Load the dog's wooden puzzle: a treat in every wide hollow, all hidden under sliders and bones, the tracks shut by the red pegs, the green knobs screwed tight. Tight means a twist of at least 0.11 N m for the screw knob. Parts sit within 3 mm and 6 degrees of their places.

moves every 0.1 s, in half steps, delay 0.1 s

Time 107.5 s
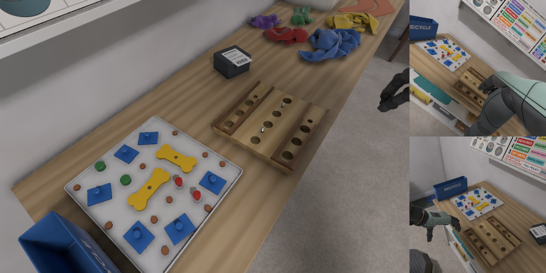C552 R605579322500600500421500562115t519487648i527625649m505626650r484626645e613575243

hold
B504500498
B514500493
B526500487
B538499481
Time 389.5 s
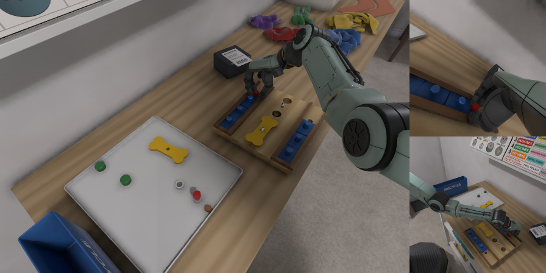C552 R545630407500600500439500579024t519535648i531578650m508578649r487550572e567565301

hold
Rt500499501
R499494498
R497480495
R493468488r500499501
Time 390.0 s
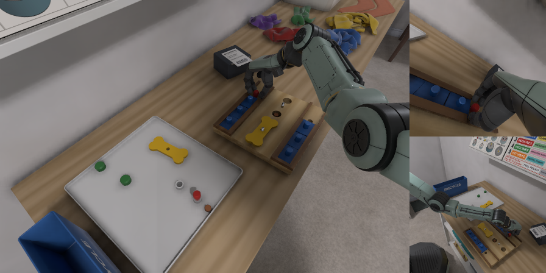C552 R545630407500600500439500579025t519534649i531579650m508578649r487550575e567566300

R483460471498496499500r500499503
R475460454498494499500r500499504
R468464442500490500500
R458474423498480499500r500500502
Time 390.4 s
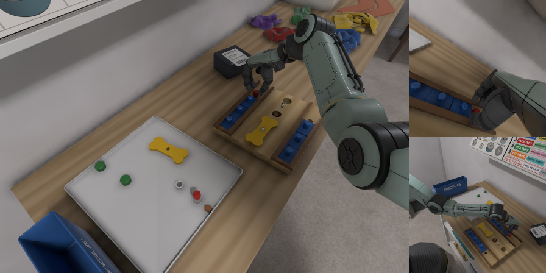C552 R542622401500600500437500578025t519534649i531579650m508578649r487548577e566572295

R451484411498474499500
R448494408498472501500
R448500406498472501500
R448500406496470499500
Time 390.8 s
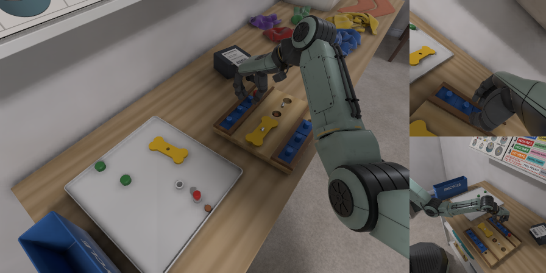C552 R532617383500600501425499566025t519534649i531579650m508578649r487548579e563584284

R448502406496470499500
R448502406498472501500
R448502406498472501500
R448502406496470501500
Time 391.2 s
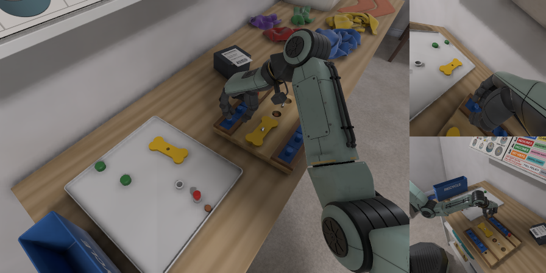C552 R521617363501600501413500549025t519534649i531579650m508578649r487548579e560592273

R448502406496470499500
R448502406498472499500
R447502405498472501500
R448502406498470501500
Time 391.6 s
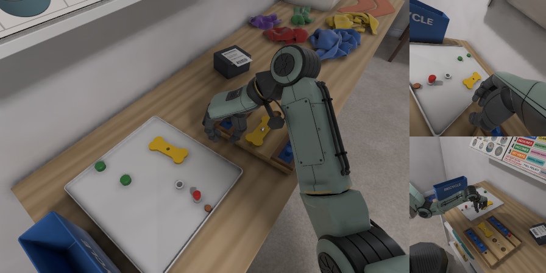C552 R510617342501600501404500529025t519534649i531579650m508578649r487548579e557598262

R448504406498472501500
R450510408496472499500
R454516417496476499500
R460520432498484501500
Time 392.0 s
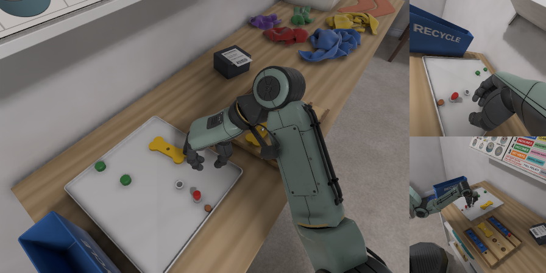C552 R499618322501600501400501509025t519534649i531579650m508578649r487548579e554602253

R474524450
R487520472
R493514488
R497508497
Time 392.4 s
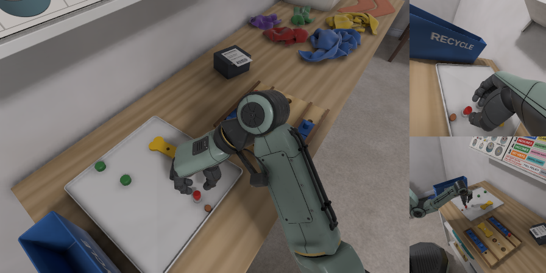C552 R492623311501600500400501502025t519534649i531579650m508578649r487548579e554604245

hold
R500500500500498500500
hold
hold
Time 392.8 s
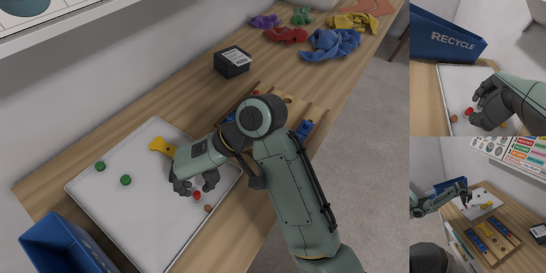C552 R492624310500600500400500501025t519534649i531579650m508578649r487548579e554604245

hold
hold
R500510500
R499522502499502502500
R499530502
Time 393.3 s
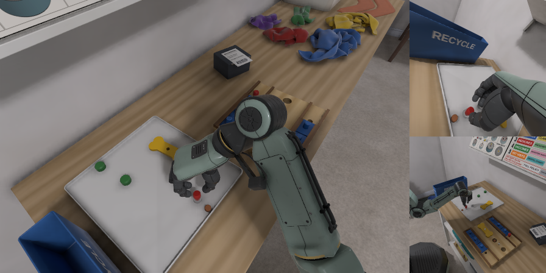C552 R492625310500600500400500501025t519534649i531579650m508578649r487548579e554605245

R500532500
R500526500
R500516500
R500508500
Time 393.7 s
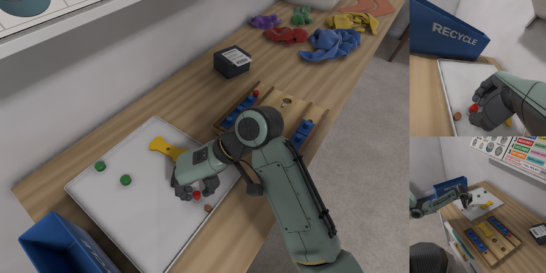C552 R492631310500600500400500502025t519534649i531579650m508578649r487548579e555605242

hold
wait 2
Rt500505500i500496500m500497501
Rt500506500i500494500m500496501
Rt500506500m500495500
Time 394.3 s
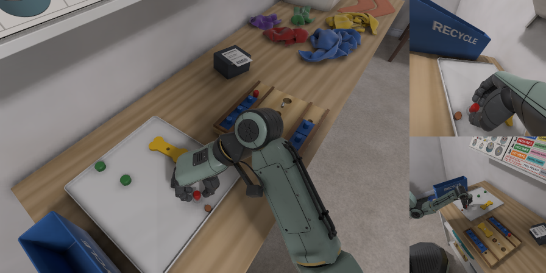C552 R492632310500600500400500502024t519535649i531578650m508578650r487548579e555605242

Rt500505500i500494500m500494500
Rt500503500i500496500m500494500
Rt500500499i500499500m500494500
Rt501505498i499497499m500499499
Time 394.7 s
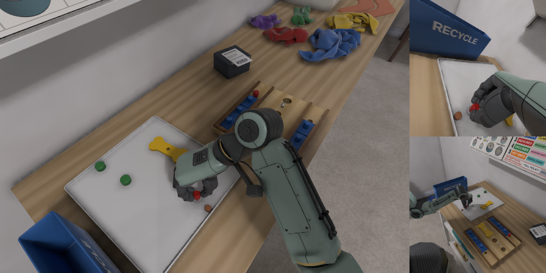C552 R492632310500600500400500502014t519539650i531572651m508572651r487548579e555605242

Rt501510497i499496498m500498498r500500497
Rm500499498r500500496
hold
Rm500497498r500500497
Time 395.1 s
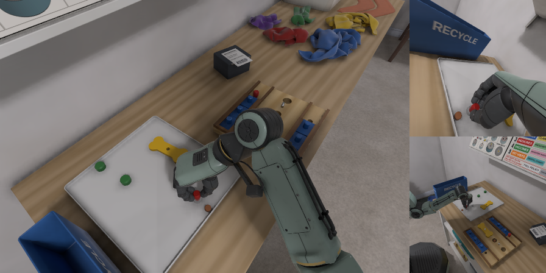C552 R492632310500600500400500502012t519540649i531572650m508572650r487549577e555605242

R500490500r500500497
R500476500i499495499r500500497
R507454504r500501497
R517428513r500501497
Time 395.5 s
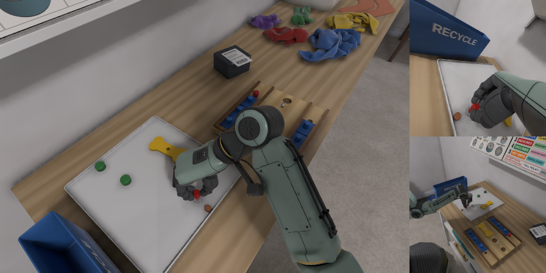C552 R492630310500600500400500502012t519540649i531572650m508572650r487549573e555605243

R538424527500504500500t501509498m500496499r500501497
R563442542499512502500t501510497i499494498r500501497
R581464553499520504500m499495498
R588480557498524506500r500501498
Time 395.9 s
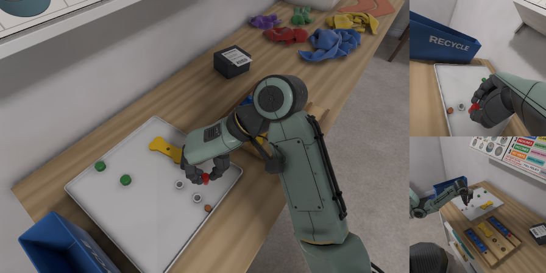C552 R500615316499600500400499506012t519541649i531572650m509572650r487550570e556603250

R590490559498526506500r500502499
R590496559499526504500
R590500559501526504500
R588502559501526504500
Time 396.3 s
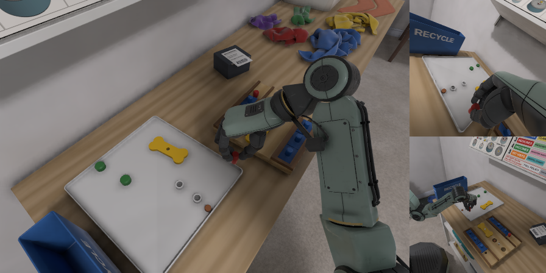C552 R520612328494600500403494525011t519541648i531572650m508571650r487552568e563602253

R590502559501526504500
R590500559501528504500
R590500557503528505500
R588500557503526505500
